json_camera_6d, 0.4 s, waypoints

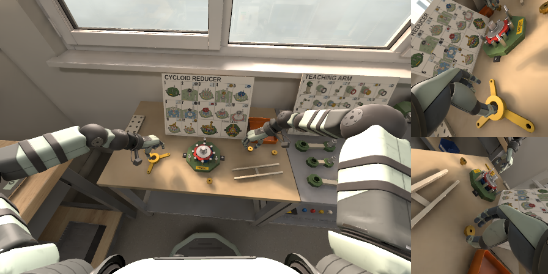R 217 46 733, 0 61 79, -100 -6 5, 31, tips 13 18 105, 20 61 105, 5 61 105, -8 34 56. L -217 68 685, 0 62 78, -66 59 -46, 40, tips 12 -3 105, 12 -75 106, 6 -37 62, -8 -34 55. Base. Head 0 52. Camera 640, 0 -62 -79
{"right": {"position": [0.217, 0.046, 0.733], "rotation": [-0.077, 0.787, -0.612, -0.997, -0.060, 0.048], "gripper": 0.031, "thumb": [0.013, 0.018, 0.105], "index": [0.020, 0.061, 0.105], "middle": [0.005, 0.061, 0.105], "ring": [-0.008, 0.034, 0.056]}, "left": {"position": [-0.217, 0.068, 0.685], "rotation": [0.749, 0.519, -0.412, -0.662, 0.588, -0.465], "gripper": 0.040, "thumb": [0.012, -0.003, 0.105], "index": [0.012, -0.075, 0.106], "middle": [0.006, -0.037, 0.062], "ring": [-0.008, -0.034, 0.055]}, "base": [0.000, 0.000, 0.000], "head": [-0.007, 0.901]}

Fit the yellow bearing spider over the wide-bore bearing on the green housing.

{"right": {"position": [0.217, 0.045, 0.733], "rotation": [-0.075, 0.787, -0.612, -0.997, -0.059, 0.046], "gripper": 0.031, "thumb": [0.013, 0.018, 0.105], "index": [0.020, 0.061, 0.105], "middle": [0.005, 0.061, 0.105], "ring": [-0.008, 0.034, 0.055]}, "left": {"position": [-0.241, 0.085, 0.704], "rotation": [0.772, 0.497, -0.396, -0.636, 0.605, -0.479], "gripper": 0.040, "thumb": [0.012, -0.003, 0.105], "index": [0.012, -0.075, 0.106], "middle": [0.006, -0.037, 0.062], "ring": [-0.008, -0.034, 0.056]}, "base": [0.000, 0.000, 0.000], "head": [-0.007, 0.901]}
